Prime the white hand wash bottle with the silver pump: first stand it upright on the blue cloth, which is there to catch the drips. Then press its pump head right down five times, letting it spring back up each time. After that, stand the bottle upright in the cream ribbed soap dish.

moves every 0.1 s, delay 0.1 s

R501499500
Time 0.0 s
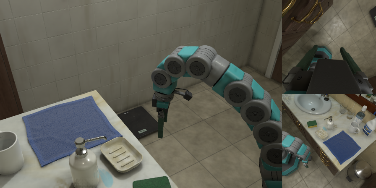C536 R522688455500600500525500597080e574623427

R501496500500500501500
R501492501501500503500
R501484501502499507500
R501475501502499511500
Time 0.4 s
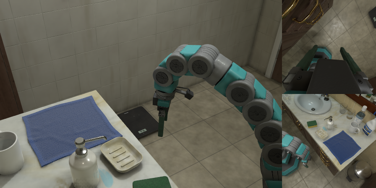C536 R522684456495600501525500597080e578621426

R501466501502498514500
R502460501503498516500
R502456501504498517500
R501456501504498518500
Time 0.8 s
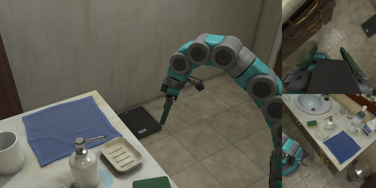C536 R522668456472596506522501598080e592616424

R500456499503498518500
R500456495503498518500
R496458490504497518500
R494459483503496518500
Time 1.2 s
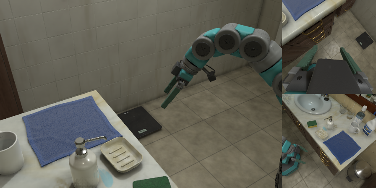C536 R522651455450586509519501598080e604613422

R489464473502496517500
R485470462502495516500
R482478455502495513500
R479488452501495510500
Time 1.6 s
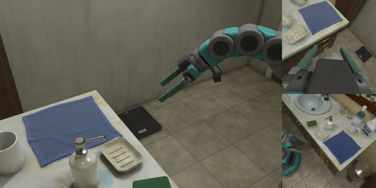C536 R516636441430571508512501599080e615611416

R478494451500495508500
R479497451499494507500
R478496451500494506500
R478497450500495506500
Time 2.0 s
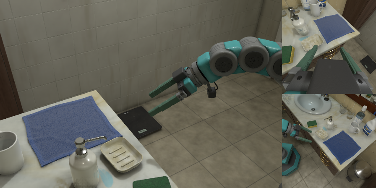C536 R505633417422562502503501600080e616611404

R477498450500495506500
R479499450500495506500
R477498451500495506500
R476499452499495506500
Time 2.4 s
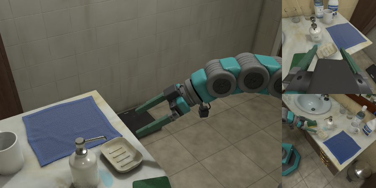C536 R497632398417556498498500600080e613611396

R473503459499495506500
R473507469500496504500
R476508481
R483507491500499501500
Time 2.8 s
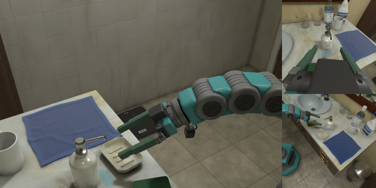C536 R485634381414551493492500600080e606613388

R491505498
hold
hold
hold
hold
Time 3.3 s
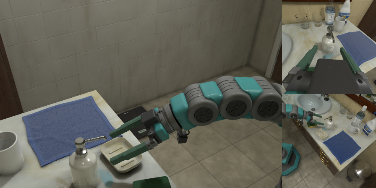C536 R482635380414550493491500600080e601614387

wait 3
R497502501
R492505500
R483510499
R476514498
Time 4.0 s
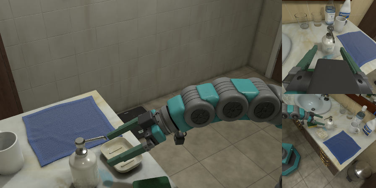C536 R479637380414550493491500600080e600614387

R472516498
R473515498
R477513498
R482510499
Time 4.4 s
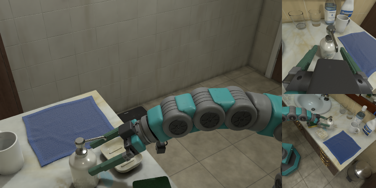C536 R465645379414551493491500600080e586618386

R488505499
R492503500
R496501500
hold
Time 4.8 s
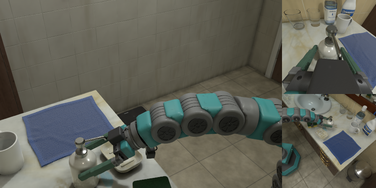C536 R461648378414551493491500600080e583619386

R501499501500500501495
hold
hold
hold
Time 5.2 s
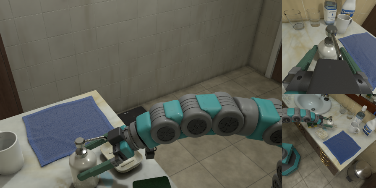C536 R461648378414550493491500600078e582619386

hold
R501499500499500500495
hold
R501499501500500500495
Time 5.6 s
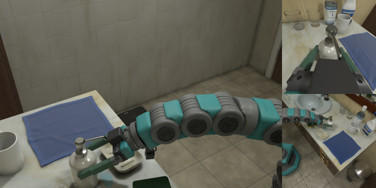C536 R461648378414550492491500600070e582619386

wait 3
R501499501500500500495
hold
hold
R501494501
R501488502
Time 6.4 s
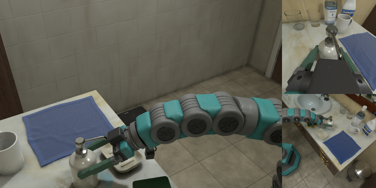C536 R461647378414550492491500600068e582619387

R500477505500501501500
R498471511500502501500
R493476525500505500500
R487483538500507501500
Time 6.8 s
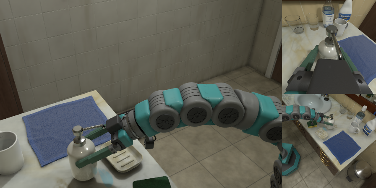C536 R459638384414551496495500600068e579618388

R484493545500507501500
R484498548500508501500
R484501549500508501500
R485500547500508501500
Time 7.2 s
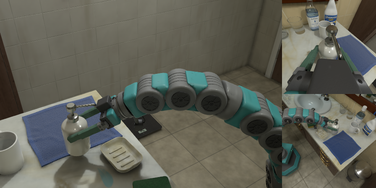C536 R453637402414551504505500600068e572619394

R485502547500508501500
R485506546500507501500
R487507540500506501500
R491506532500504501500
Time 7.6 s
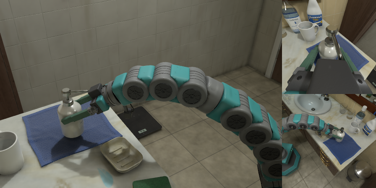C536 R445640424415550514517500599068e562623404

R494505522500503501500
R497503514
R499500505
hold
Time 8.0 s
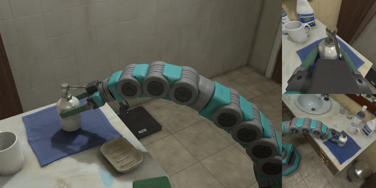C536 R443642431415550517520500598068e560625407

R501498500
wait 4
R502497500
hold
hold
hold
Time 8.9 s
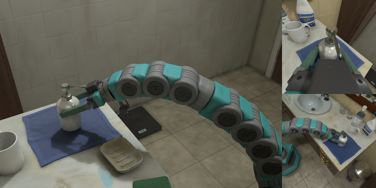C536 R443642430415550517519500598068e560625407

R501501500
R500504500
R500507500
R501508500
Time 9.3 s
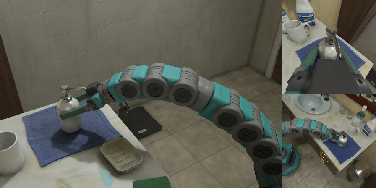C536 R442644430415550517519500598068e560625407

R502506500
R501505501500500500512
hold
R501500501
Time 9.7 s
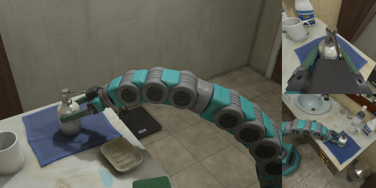C536 R443647430415550517519500598068e561626406

hold
hold
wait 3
R501495500
R501489500500500501500
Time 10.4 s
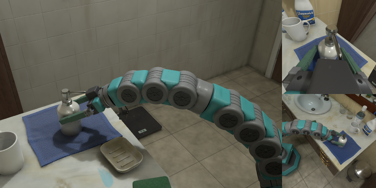C536 R442647430415550517519500598080e561626406

R502481501501500503500
R502473501501500504460
R503464501501500505460
R502460501501500506460
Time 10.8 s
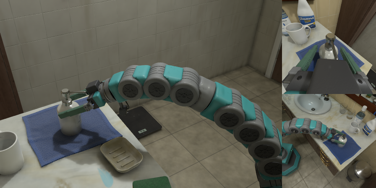C536 R443637430413546517519500598080e561624406

R502463500501500506500
R502468500501500506460
R502478500500500504460
R502486501500500502460
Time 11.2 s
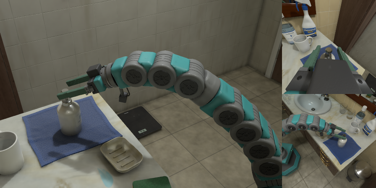C536 R443624430410539518519500598054e560623407

R502492501500500501460
R501496501500500501464
hold
R501499500
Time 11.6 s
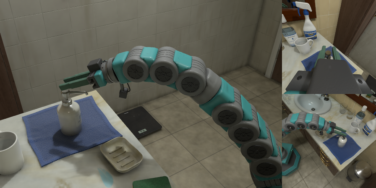C536 R443620430409538518519500598013e560623407

hold
hold
hold
R501504501
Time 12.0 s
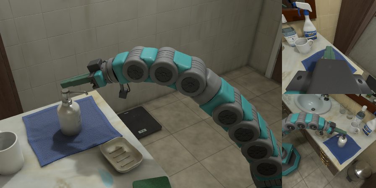C536 R443620430409538518519500598000e560623407

R500510501
R501514500
R501517500
R501518501
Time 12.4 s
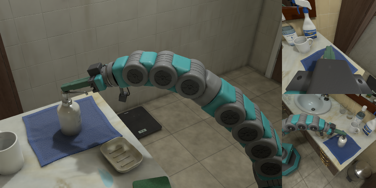C536 R443624430409537518519500598000e562623406

R499520501
R498517501
hold
hold
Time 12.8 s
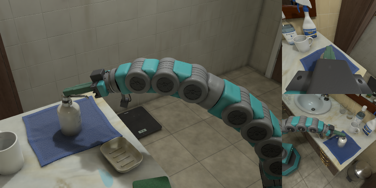C536 R444627430408534518519500598000e565622405

hold
R496505502
R496498502
R497492502
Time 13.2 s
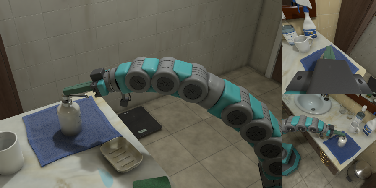C536 R444625430408535518519500598000e564623406

R499489501
R500491501
R501495501
R501506501
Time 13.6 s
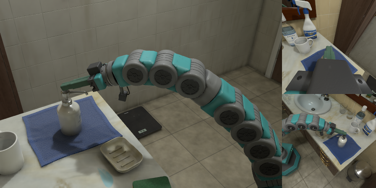C536 R443623430409538518519500598000e561623407

R502516501
R502519501
R500520501
R498517501
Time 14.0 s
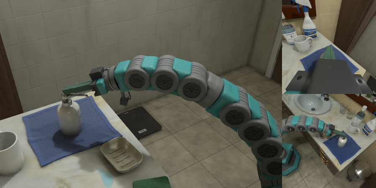C536 R444626430408536518519500598000e564623406

R498512501
R497505501
R497498501
R497492501
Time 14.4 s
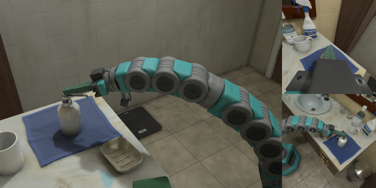C536 R444626430408535518519500598000e564623406

R498489502
R499491502
R501495501
R502506500
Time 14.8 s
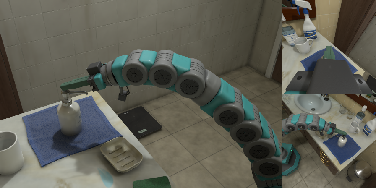C536 R443622430409538518519500598000e560623407

R503515500
R502519501
R500520501
R498518501
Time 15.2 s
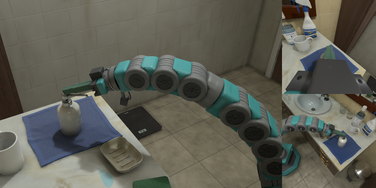C536 R444627430408536518519500598000e564623406

R498512501
R496505502
R496498502
R497492501
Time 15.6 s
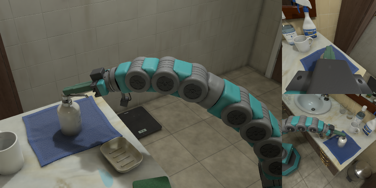C536 R444625430408535518519500598000e564623406

R498489501
R499492501
hold
R502505501
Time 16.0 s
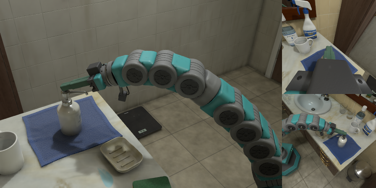C536 R443623430409538518519500598000e561623406

R503515501
R502519501
R500520501
R498518501
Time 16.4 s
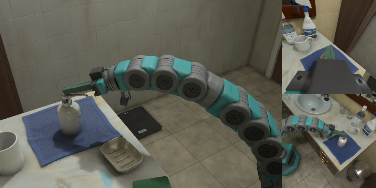C536 R444627430408535518519500598000e564623406

R498512501
R497505501
R496498501
R497492501
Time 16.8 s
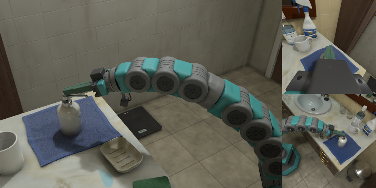C536 R444625430408535518519500598000e564623406

R498489502
R499491502
R501495501
R502506500
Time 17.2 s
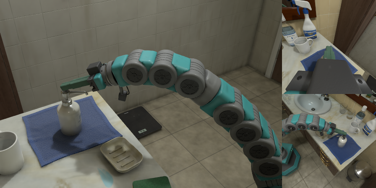C536 R443623430409538518519500598000e560623407

R503515500
R501519500
R500520501
R498518501
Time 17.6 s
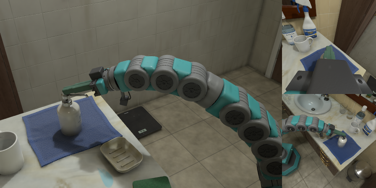C536 R444627430408535518519500598000e564623406

R498512501
R497505502
R497498502
R497492502
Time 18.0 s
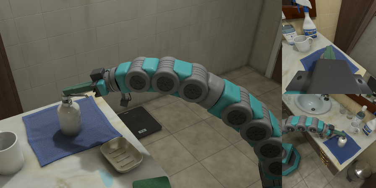C536 R444626430408535518519500598000e565623406

R498488501500500498540
R499489501500500499540
R501489501500500499540
R502493501500500500540
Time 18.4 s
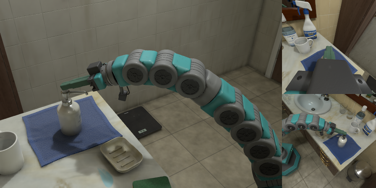C536 R443622430409537518519500598000e561623406

R502496501500500500540
R502499500500500500540
R501499501500500500540
R501499501500500500540
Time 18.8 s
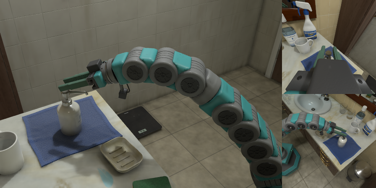C536 R443621430409538518519500598031e560623407

R501499501500500501540
R501499500500500501536
hold
hold
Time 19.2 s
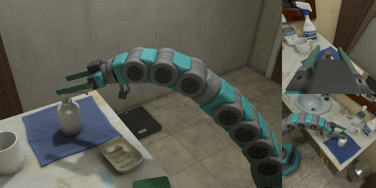C536 R443621430409537518519500598067e560623407

hold
R501504501499500498500
R501511501499500496500
R500521501498500493500
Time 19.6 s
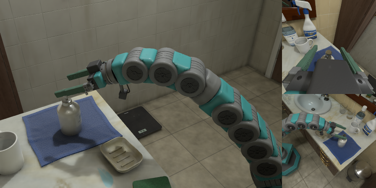C536 R443622430410539518519500598080e559623407

R500530501498500491500
R500536501499500492500
R501536501499500495500
R502529501
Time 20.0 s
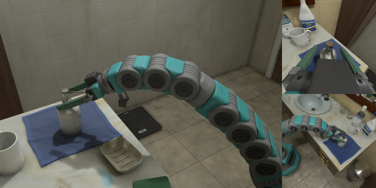C536 R443636430415549517519500598080e558625407

R501522501
R501517500
R500512501
R501506501
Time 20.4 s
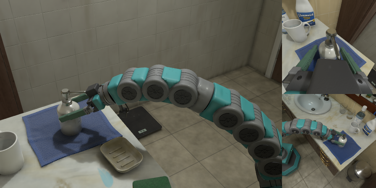C536 R443645430415550517519500598080e560625406

hold
R501499500500500500495
hold
hold
hold
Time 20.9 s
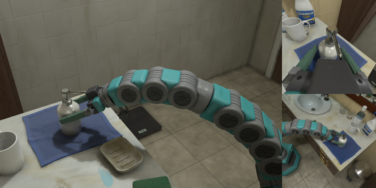C536 R443647430415550517519500598080e561626406

R502499501500500500495
hold
R501499501500500500495
hold
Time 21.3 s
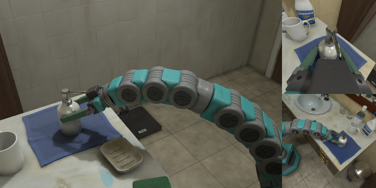C536 R443647430415550517519500598070e561625406

hold
hold
R501499501500500500495
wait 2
R501493500
R503486499
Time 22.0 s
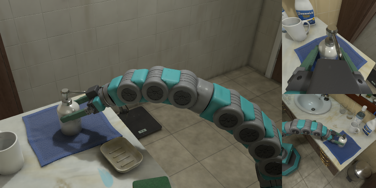C536 R443646430415550517519500598068e561625406

R508476495500499501500
R516469489500498502500
R529476480500497501500
R539490472500496500500
